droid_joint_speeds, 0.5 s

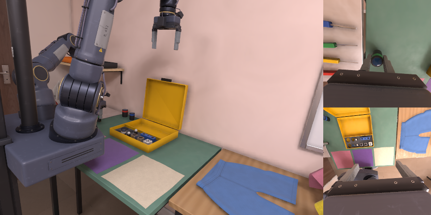R joints -46 17 -46 66 -8 103 -1, 434 -249 537, 0 0 -100, 0 -100 0, 110. L joints 19 53 0 90 -34 35 9, 496 326 47, 0 0 -100, 0 -100 0, 33. Torso joints 572. Base. Camera -272 -771 502, 78 57 -27, 60 -79 8

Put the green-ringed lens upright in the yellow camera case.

[0.00, 0.00, 0.00, -0.01, 0.00, 0.01, 0.00, 0.00, -0.17, -0.25, 0.08, 0.12, 0.03, 0.21, 0.14, 0.74, -0.002, 0.000, 0.000, 0.000]
